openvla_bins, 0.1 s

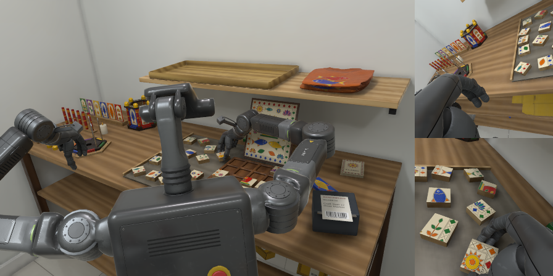R 67 69 1359, -27 91 31, -22 -37 90, 43, tips 16 16 124, 24 74 126, 6 75 125, -10 43 56, -22 42 51. L -418 68 1031, 9 83 56, -3 56 -83, 54, tips 15 -12 124, 24 -81 125, 6 -81 125, -10 -40 66, -21 -39 59. Base. Camera 1450, -9 -91 -40

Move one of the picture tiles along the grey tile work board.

128 129 129 128 128 128 77 128 128 128 128 128 128 128 128 128 128 128 128 128 128 128 128 128 128 128 128 128 145 128 128 128 128 128 128 128 128 128 128 128 128 128 128 128 128 128 128
